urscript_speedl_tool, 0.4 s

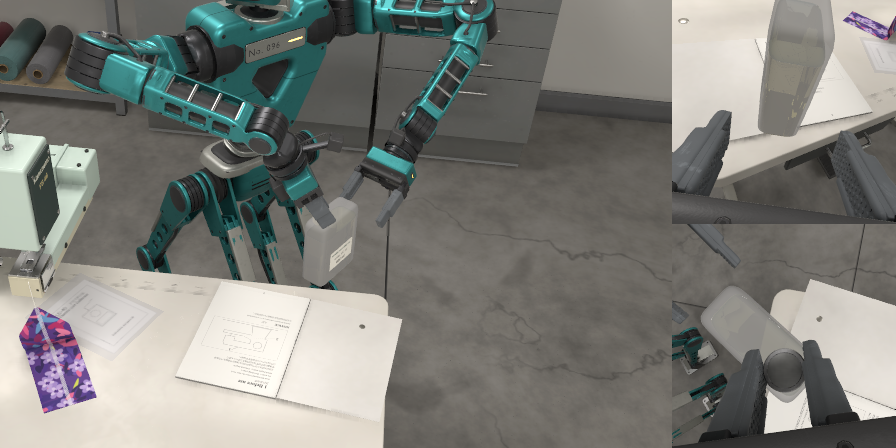R 40 912 1186, 48 86 14, 29 -1 -96, 31. L 119 987 1300, -51 50 -70, -81 0 58, 80. Camera 1155, 4 62 78, 100 -7 0

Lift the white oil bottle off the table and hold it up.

speedl(in_tool([-0.001, 0.000, 0.000, 0.01, 0.00, 0.00]), a=5) # right
rq_move(254) # right
speedl(in_tool([0.011, 0.001, 0.024, 0.00, 0.00, -0.01]), a=5) # left
rq_move(46) # left
